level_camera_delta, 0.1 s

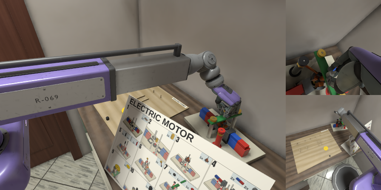R 315 450 511, 1 100 -4, 83 -3 -56, 6, tips 15 37 121, 23 60 122, 6 56 123, -8 29 64, -17 31 56. Base. Camera 584, -2 57 82, 100 3 0

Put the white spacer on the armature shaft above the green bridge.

R500500500501499500494t499505498i499497499m500497499r500500499l501500501 B500500500
